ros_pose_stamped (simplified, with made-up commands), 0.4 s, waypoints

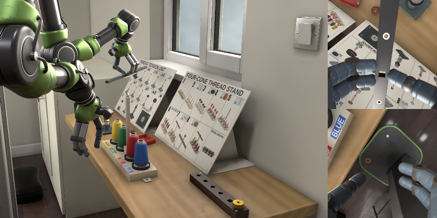R 170 -88 117, 0 0 -100, -71 -70 0, 48, tips 0 -33 145, 12 32 146, -12 32 146. L 417 411 234, 19 -13 -97, -56 80 -22, 12, tips 0 15 127, 12 -15 130, -12 -15 130. Base. Camera 28 -1095 513, 33 90 -27, 94 -34 1
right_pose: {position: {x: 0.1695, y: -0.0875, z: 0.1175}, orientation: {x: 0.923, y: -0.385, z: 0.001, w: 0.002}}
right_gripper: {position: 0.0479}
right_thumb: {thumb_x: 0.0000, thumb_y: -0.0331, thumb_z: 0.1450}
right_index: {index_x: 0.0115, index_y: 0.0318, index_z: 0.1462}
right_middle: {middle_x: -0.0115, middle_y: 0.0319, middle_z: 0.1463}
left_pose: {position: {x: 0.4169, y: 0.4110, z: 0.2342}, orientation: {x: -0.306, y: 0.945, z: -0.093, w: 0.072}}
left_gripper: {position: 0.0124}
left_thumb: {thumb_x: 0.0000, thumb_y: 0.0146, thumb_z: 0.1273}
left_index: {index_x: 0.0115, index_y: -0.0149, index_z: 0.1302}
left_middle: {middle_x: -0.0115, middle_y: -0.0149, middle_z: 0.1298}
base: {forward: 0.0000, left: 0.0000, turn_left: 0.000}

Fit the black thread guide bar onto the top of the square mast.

right_gripper: {position: 0.0478}
right_thumb: {thumb_x: 0.0000, thumb_y: -0.0333, thumb_z: 0.1451}
right_index: {index_x: 0.0115, index_y: 0.0320, index_z: 0.1462}
right_middle: {middle_x: -0.0115, middle_y: 0.0320, middle_z: 0.1462}
left_pose: {position: {x: 0.3972, y: 0.2856, z: 0.2742}, orientation: {x: -0.008, y: 0.994, z: -0.104, w: 0.034}}
left_gripper: {position: 0.0000}
left_thumb: {thumb_x: 0.0000, thumb_y: 0.0056, thumb_z: 0.1233}
left_index: {index_x: 0.0115, index_y: -0.0059, index_z: 0.1252}
left_middle: {middle_x: -0.0115, middle_y: -0.0073, middle_z: 0.1262}
base: {forward: 0.0001, left: 0.0000, turn_left: 0.000}
